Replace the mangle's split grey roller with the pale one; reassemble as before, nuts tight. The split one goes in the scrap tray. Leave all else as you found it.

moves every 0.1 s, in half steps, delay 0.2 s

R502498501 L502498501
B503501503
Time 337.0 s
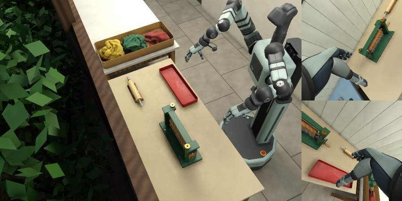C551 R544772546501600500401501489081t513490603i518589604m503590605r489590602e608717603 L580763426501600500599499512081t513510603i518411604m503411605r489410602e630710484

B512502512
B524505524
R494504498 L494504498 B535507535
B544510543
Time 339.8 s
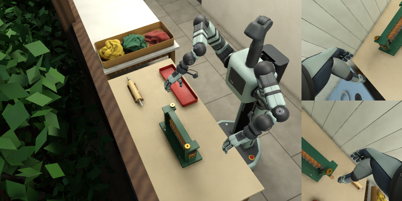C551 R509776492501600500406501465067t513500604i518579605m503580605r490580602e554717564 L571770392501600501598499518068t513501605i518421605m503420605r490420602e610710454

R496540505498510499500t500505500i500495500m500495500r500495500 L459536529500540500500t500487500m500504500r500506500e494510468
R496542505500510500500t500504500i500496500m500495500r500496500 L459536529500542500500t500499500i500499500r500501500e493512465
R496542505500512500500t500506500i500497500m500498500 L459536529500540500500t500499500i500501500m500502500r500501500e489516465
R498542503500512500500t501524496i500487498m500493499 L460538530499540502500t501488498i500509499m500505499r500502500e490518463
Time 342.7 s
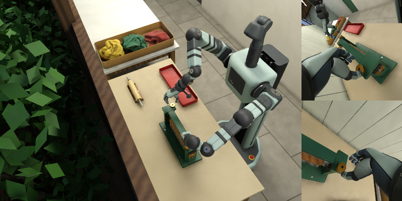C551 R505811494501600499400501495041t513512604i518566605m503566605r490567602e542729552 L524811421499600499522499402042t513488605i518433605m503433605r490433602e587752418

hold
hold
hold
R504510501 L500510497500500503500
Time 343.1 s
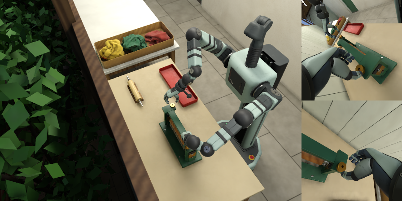C551 R505811495501600499400501494041t513512604i518566605m503566605r490567602e542729552 L524811421499600499522499402042t513488605i518433605m503433605r490433602e587752418

R508522499499502502500 L496522492
R508528496 L496528492
R504524498 L498524496
R503518502 L502518501
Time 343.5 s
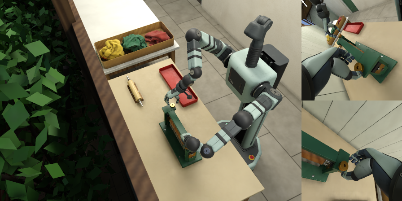C551 R506814494501600499400501495041t513512604i518566605m503566605r490567602e542730551 L523814420498600500522500402042t513488605i518433605m503433605r490433602e586754418

R502512504 L504510505
L504504505
hold
hold
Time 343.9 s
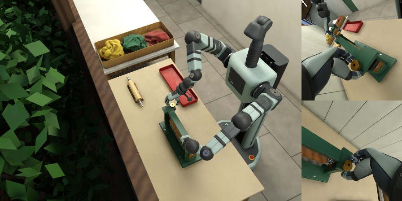C551 R506818494501600499400501495041t513512604i518566605m503566605r490567602e541731549 L523818419498600500522500402042t513488605i518433605m503433605r490433602e585756417

hold
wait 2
L505498506
L507496508
hold
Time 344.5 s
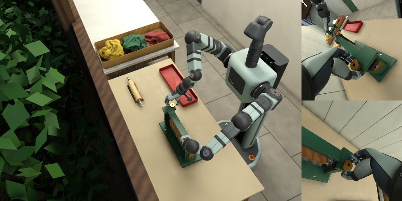C551 R506818494501600499400501495041t513512604i518566605m503566605r490567602e540731549 L523818419498600500522500402042t513488605i518433605m503433605r490433602e585757417

hold
hold
R503498502t500502500i500497500m500497500r500497500 L502500501t500497500i500502500m500502500r500502500
Rt500505500i500495500m500495500r500495500 L503498500502500501500t500495500i500505500m500505500r500505500
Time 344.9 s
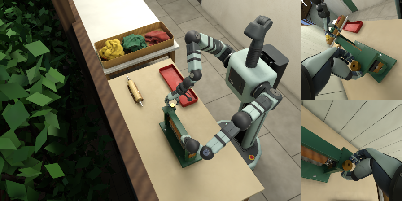C551 R506818494501600499400501495041t513512604i518566605m503566605r490567602e540731549 L523818419498600499522500402042t513488605i518433605m503433605r490433602e585756418

Ri500495500m500495500r500495500 L503500500t500495500r500505500
R502500501t500505500i500495500m500495500r500495500 L503500502500500500500t500495500i500505500m500505500r500505500
Rt500504500i500499500m500495500r500495500 Lt500496500i500505500m500505500r500505500
Rt500504500m500495500r500495500 Lt500496500i500505500m500505500r500505500
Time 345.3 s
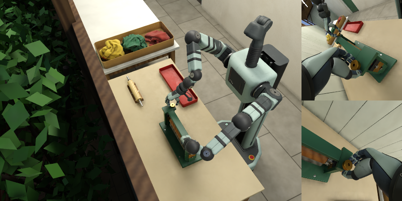C551 R506818494501600499400501495033t513516605i518563606m503562605r490563602e541731549 L523818419498600500522501402033t513484605i518438605m503438605r490437602e586757417

Rt500504500m500501500r500495500 Lt500496500i500505500m500505500r500505500
R504500501500496500500t500504500m500501500r500495500 L505500504500496500500t500501500i500501500m500505500r500505500
R504500501500480500500t500504500r500495500 L504500505500480500500t500498500i500501500m499500500r500506500
R503500502500464500500t500505500r500495500 L504500505500464500500t501488497i500507498m500502499r500504500
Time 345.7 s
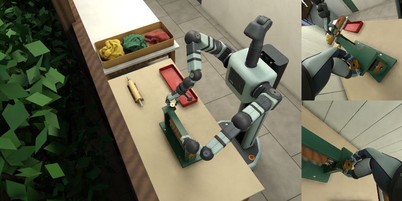C551 R506818494501600498400501495028t513520605i518562606m503559606r490557602e540731549 L523818419498600500522500402026t513481605i518442606m503443605r490443602e586757417

R502500504500454500500t500504499i500496499m500497499r500501500 L503496502500454500500t502477493i499512496m500504498
R502498504500446500500t501513496i500490498m500494498 L503496502502448501500t503474491i499514495m501506497
R502500504500426500500t501519493i500487497m500492497e478528588 L502496504503426500500t504474491i499515495m501507497
R503500502500406500500 L502496504503404500500
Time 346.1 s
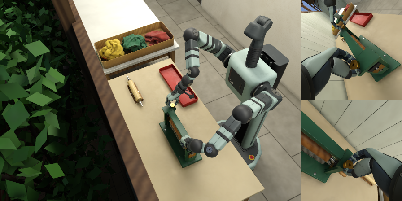C551 R507818494501600499405501469026t514523605i518562605m503561606r490553602e539732556 L523818419498600500547501411024t512479604i518442605m503443605r490448602e586747422

R502498504499394502500t500518494m501492498 L502496504500392500500t505474490i499517495m500508497
R502498501499390502500r500499500 L500496503500392500500
R503498500499390502500i499490498 L502496501502392501500
R503498500499388502500 L502496501502392501500
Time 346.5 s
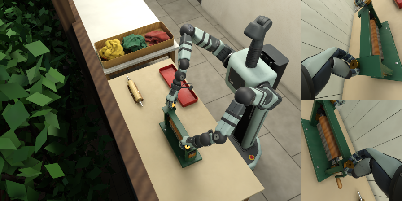C551 R507818494501600500436501423023t514525604i518560605m502560605r490555602e535738575 L523818419499600500588501452023t512478604i518442605m503443605r490448602e589731435

R504498498497388500500t501519493 L502496501503392500500
R504498498499390502500t501522492i499488497m501491497 L500498500503392500500e494488572
R505498496499390502500t502525490i499487496m501490497 L500498500502392501500e497496538
R506498495500390500500t502526489i499486496 L501498498502392501500e487510515
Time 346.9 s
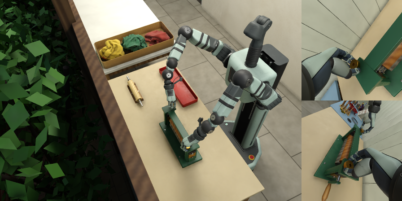C551 R506818495501600499520499402023t513524604i518559605m503560605r490554602e533743577 L523818419499600500593501537023t513478604i517442605m503443605r490448602e589723455

R506498495500390500500 L501498498502390501500e470528507
R509498494502398501500 L501498498502396501500
R509496494502434501500 L503498500502432501500
R511496495500474500500
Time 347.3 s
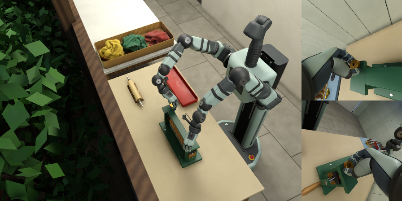C551 R505818495501600498583498444022t513524604i517559605m503559605r490554602e531744559 L523818419498600500541501591023t513478604i517442605m503444605r490448602e587724461

R512496497500494500500 L503498500
hold
R511498495
Lt502474490
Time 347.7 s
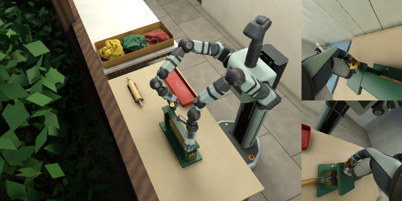C551 R505818494501600498593499462022t514523604i517558605m503558605r490554602e532745550 L523818419498600499521501598023t513479604i517442605m503444604r490448602e584727463

R510498497t499521493i500491498m501494498 L503498500t501480493i500513496m501505498
R505498496503496500500t500507498i500497499m500498499 L503496502501494498500t500493499i500505499m500502500e492510491
R502496497503490500500t500499500i500501500m500501500 L504494505501488498500t500501500i500499500m500499500e489512492
R502498497503486500500r500501500 L504496505501486498500r500499500
R501498498502486501500t499499500m500501500r500502500 L504496505501486498500t501501500m500500499r500498500e488514493
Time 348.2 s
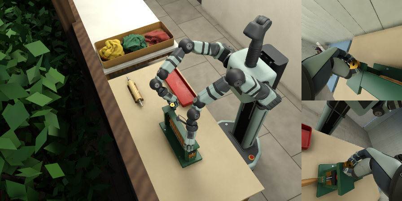C551 R505818494501600499594499465024t515522604i518559605m503559605r490554602e532745549 L523818420499600500519501598024t513479604i517441606m503443605r490448602e584728463

R503498500502488501500i499500500m500501500 L502498504501486498500t501501500i499500500
R505498496502490501500t499498500i500502500m500503500r500504500 L500500500500488500500t501503500i499499500m500498500r500496500
R516498482500504500500t498492500i500507500m500506500r500508500 L491500488500504500500t500507500i500495499m500494500r500491500
R528498466500520500500t498489499i500510500m500507500r500511500 L479498477500520500500t500508500i500492499m501490500r500488500
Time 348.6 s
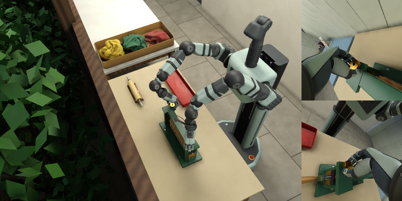C551 R505818494501600500597499474028t515520605i517561605m503560605r490556602e532746545 L523817420500600500509500600028t513481604i517439606m503441605r490446602e582729461

R533498465500530500500t498492499i500506500m500504500 L476498472500528500500t499506500i501495500m501493500r500490500
R535498473500532500500t498496499i500502500 L481498476500530500500i501499500m501498500
R533498489500530500500t499503500i500498500m501500500r500501500 L488498476500530500500
R534498505500530500500t501506500 L496496475499532502500t500496500m500501500
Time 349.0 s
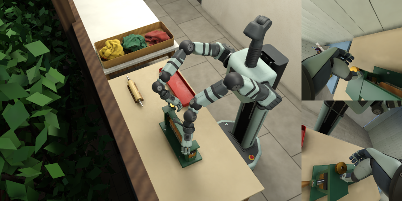C551 R509818488501600500592499461051t512504604i517569605m503567605r490567602e532745545 L518818416500600500522500597046t513491604i517432605m503432605r490434602e581730459

R527498517502532501500t505508500 L508496476499530502500t498494500
R519500529503532500500t511509501 L518496479499530502500t496493500
R504500535501534498500t517507502e492506551 L527498487500530500500t492493500
R493498537501534498500t523504503e490512547 L534498495498532499500
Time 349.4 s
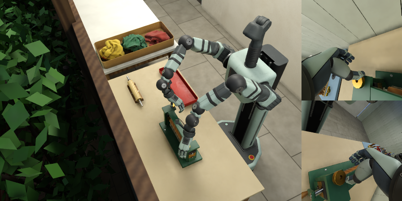C551 R513818488500600499582500443045t497509602i517567605m504567606r490567602e532742554 L516817412499600500543500590045t520491604i518433605m504433605r490433602e583729455

R482498531504536498500t528500503 L534500510498532499500t488501500
R474498525504536498500t531495503 L528496526500532500500t491505500
R470500513501538498500t532490503 L517492535500532500500t498505500
R476500499501536498500t531488503 L510494537500532500500t503504500
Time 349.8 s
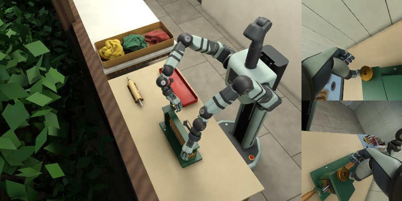C551 R510817489500600500569500428030t497524600i517567605m504567606r490567602e531743562 L521818409500600500561500579037t510483604i518433605m503433605r490433602e589724450

R491508486502536497500t528489501 L501498536500530500500
R500512473502534497500t520494499 L491500528500530500500t504501500
R510514470501534498500t512497499 L479502522500530500500
R519512477501532498500 L473502517500530500500
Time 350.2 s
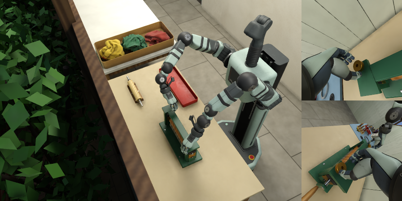C551 R505816488500600500549500413045t524509604i517567605m504567606r490567602e531744563 L522817418500600500578500563042t511488604i518433605m503433605r490433602e593721449

R528508488500532500500t503508500 L472498512500530500500
R531508498498532499500t500514501 L473498503500530500500
R526506509497532500500t497516501 L478498489502530501500
R513504519497532500500t491510501 L483500480502530501500
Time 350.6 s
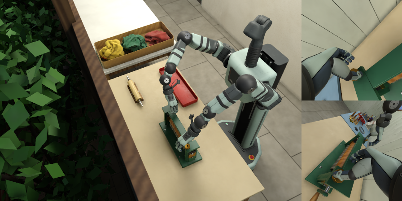C551 R508816485500600501529501404053t531501603i517567605m504567606r490567602e531744565 L516817421500600500590500544043t514489604i518433605m503433605r490433602e592723447

R501498526500532500500t487503501 L493498475499530502500t497498500
R493498527500530500500t488499501 L506498472497530500500t493497500
R483498523500530500500t490498500 L519498471500530500500t489498500
R477500515500530500500t493499500e499510519 L531500478500530500500t487502500
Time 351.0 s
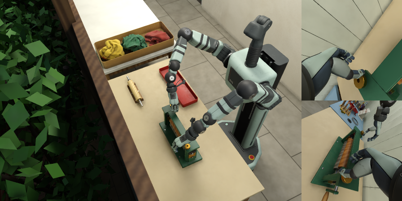C551 R510817489501600500507500400041t521514605i517567605m504567606r490567602e532743573 L512817419499600500597501524041t522487604i518433605m503433605r490433602e592726440

R472498504500530500500 L540504490500530500500t487508500
R471496496502530501500 L541504505501532498500t490513501
R474496488502530501500 L535504523501532498500t496515501
R478498479499530502500t499503499 L523500532500532500500t500513501
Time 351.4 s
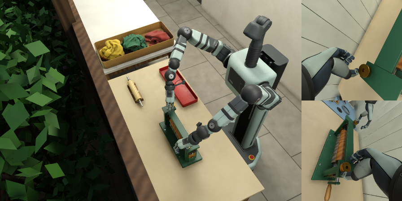C551 R504818491501600500485500401044t513510605i517567605m504567606r490567602e532744577 L517817415499600500600501502033t508479603i518433605m503433605r490433602e595726434

R487498473499530502500 L508500536500530500500t504504500
R499498472500530500500t501507499 L498500533500530500500t506498500
R512498474500530500500t503508500 L489500529500530500500t506496500
R523498479500530500500t506509500 L483498523500530500500t505495500
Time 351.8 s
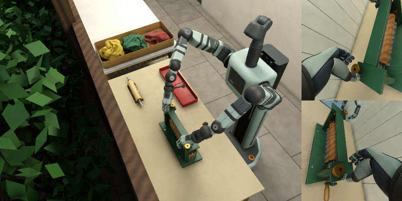C551 R499817488501600500464501407047t508507604i517567605m504567606r490567602e532743573 L520817422499600500598501480046t508492604i518433605m503433605r490433602e598725432

R532498491500530500500t511507501 L479498515500530500500t503492500
R537498500500530500500t516504501 L476496505500532500500t500490500
R537498514500530500500t519496502 L482496491500532500500t498490500
R526500529503532500500t514488503 L488496479499530502500t494492500
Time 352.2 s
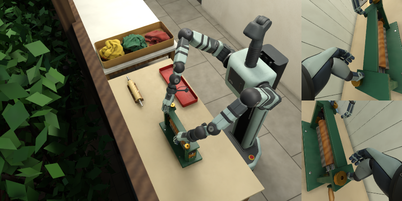C551 R501817485501600500445500417031t503524602i517567605m504567606r490567602e533741569 L516817426500600500591500459046t517492604i518433605m503433605r490433602e594728431

R510504537501532498500t508485503e501498506 L497498473499530502500t492497500
R494504535500532500500t502485502 L507502473500530500500t490503500
R481502529500530500500t496493500 L521504475501530498500t491508501
R479498522502528501500t493498500 L530504480500528500500t494512501
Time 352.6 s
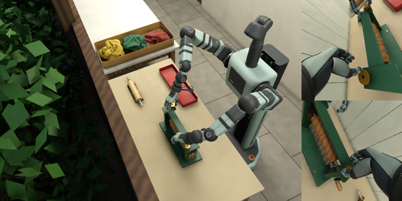C551 R505817491501600500427500431040t521515605i517567605m504567606r490567602e534738569 L514816423499600500580500439031t516477603i518433605m503433605r490433602e591735427

R489496512502518501500t493501500 L527504487500518500500t497515501
R499496504t493504500 L516502495t501515501
Rt495504500 Lt504511501
Lt505505500
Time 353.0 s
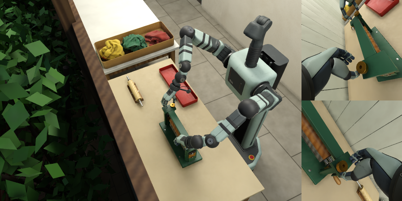C551 R501817494500600500417501444045t514509605i517567605m504567606r490567602e535737569 L517817420499600500569500427039t506486604i518433605m503433605r490433602e592738423

Rt499502500 Lt504498500
Rt501500500 Lt503496500
Rt502500500 Lt502496500
R503500500 L500498500t502495500
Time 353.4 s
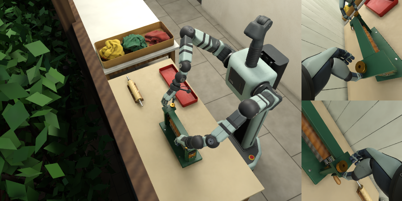C551 R501817495500600500417501444042t511513605i517567605m504567606r490567602e535737569 L518817420500600500569500428046t511492604i518433605m503433605r490433602e592738423

R502500501
L500500503t501495500
Rt502500500
Lt501495500
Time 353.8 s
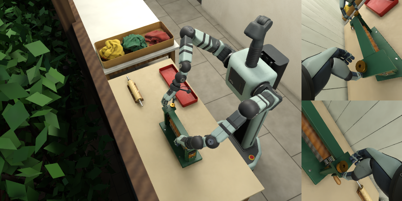C551 R501817494500600500417501444042t512512605i517567605m504567606r490567602e535737569 L518817420500600500569500428044t512490604i518433605m503433605r490433602e592739423

R494500501500506500500 L508498506500506500500
R483500500500516500500 L522498511500516500500t502495500
R476498495500522500500 L530498517500522500500t502495500
R478498486500524500500t502504499 L529498524500524500500t504495500
R485496479499526502500 L521498533500526500500t506494500
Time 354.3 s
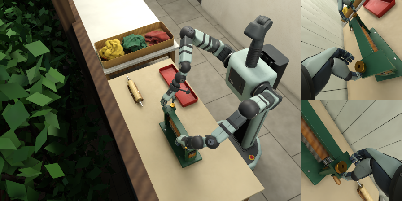C551 R499818494501600501415501448045t512509605i517567605m504567606r490567602e535737567 L519817420499600500565500424043t510489604i518433605m503433605r490433602e592739422

R496496475499526502500t505508500 L509498539500526500500
R509496474497526500500t509507500 L497500538500526500500t504491500
R522496477497526500500t513505501 L487500528500526500500
R533498482498526499500t517501501 L481498516500526500500t498492499
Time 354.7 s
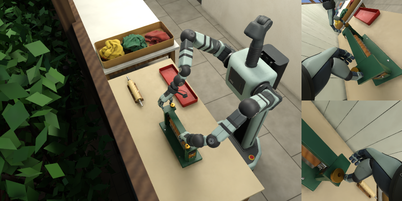C551 R496818492501600501408501462045t505510603i517567605m504567606r490567602e535737559 L523817424499600500553500415046t514492605i518433605m503433605r490433602e591738423

R539498491500524500500t516493502 L479498502502526501500t495495499
R537500510502526501500t510487502 L483498493502526501500t494499499
R528498526502526501500t504485502 L487500483500526500500t493502500
R521498528500520500500t496491501 L485500479500520500500t493506501
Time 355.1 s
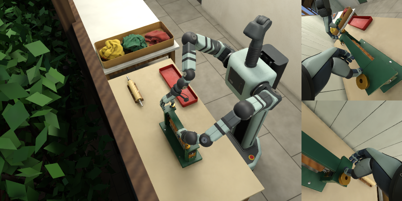C551 R500817489501600500402501480030t518525602i517567605m504567606r490567602e537735551 L519817429500600500534500406035t519481604i518433605m503433605r490433602e587744423

R522500521t492497501 L481502479t494509501
R519500511t492500500 L492502474500502500500t497509501
R514498505 L516500465t501505500
Rt498501500 L536498464
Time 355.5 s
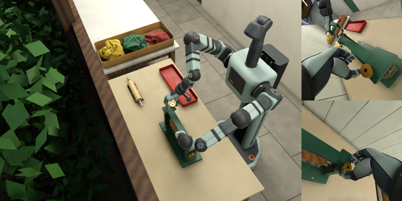C551 R505817493501600500400501494044t517511605i517567605m504567606r490567602e539733549 L515817425500600501522501402037t511483604i518433605m503433605r490433602e584756420

L544496480t502501500
L538496496
L520498503
hold
